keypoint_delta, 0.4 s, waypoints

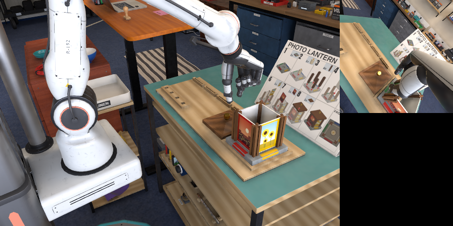R 193 504 885, -4 100 -6, 69 7 73, 23, tips 22 35 177, 22 98 178, 9 60 109, -14 57 93, -30 56 84. Base. Camera 688, -4 54 84, 100 7 0

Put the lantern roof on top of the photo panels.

R481570547517504516503498516t500500500i500500500m500501497r500500500l501500500 B500500500
